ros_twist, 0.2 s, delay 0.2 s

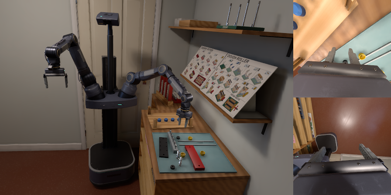R 360 -398 351, 0 0 -100, 0 -100 0, 110. L 564 485 77, 0 0 -100, 82 58 0, 42. Base. Camera 1648 -173 772, -88 29 -37, 28 96 7

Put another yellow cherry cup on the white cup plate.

right_twist: {linear: {x: 0.008, y: -0.002, z: -0.003}, angular: {x: 0.00, y: 0.01, z: 0.00}}
right_gripper: {position: 0.110}
left_twist: {linear: {x: 0.006, y: -0.001, z: -0.003}, angular: {x: 0.00, y: 0.01, z: 0.00}}
left_gripper: {position: 0.042}
cmd_vel: {linear: {x: 0.197, y: -0.028}, angular: {z: -0.01}}
